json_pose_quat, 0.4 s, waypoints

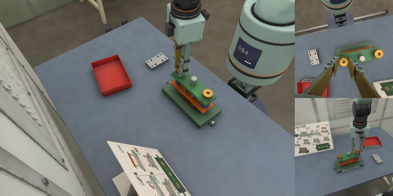R 499 -55 159, -1 0 -100, 36 93 0, 37. Base. Camera 929 376 790, -31 -50 -81, -81 59 -6
{"arm": {"position": [0.499, -0.055, 0.159], "rotation": [0.003, -0.181, -0.983, 0.000], "gripper": 0.037}, "base": [0.000, 0.000, 0.000]}

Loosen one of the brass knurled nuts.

{"arm": {"rotation": [0.002, 0.160, -0.987, 0.001], "gripper": 0.024}}
